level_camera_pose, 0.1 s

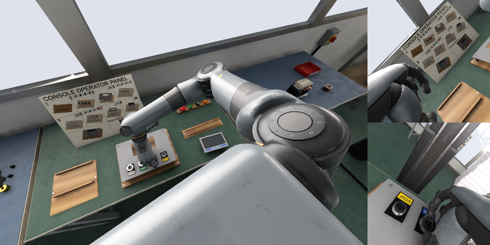R -157 658 207, 0 100 -1, 30 -1 -95, 14, tips 17 26 108, 26 70 109, 6 44 75, -13 40 66. L -530 425 30, 0 100 0, 14 0 -99, 19, tips 18 -21 108, 26 -70 109, 6 -44 75, -13 -40 67. Base. Head -33 57. Camera 715, 0 84 54, 100 0 0
R461664302500600499530499405014t500500500i500500500m500500500r500500500 L368606257500600500514500401019t500500500i500500500m500500500r500500500 B500500500 E500500

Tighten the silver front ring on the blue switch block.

R461664302500600499481499402000t502514494i499484493m500500497r500500497 L368606258500600500514500401019t501500500
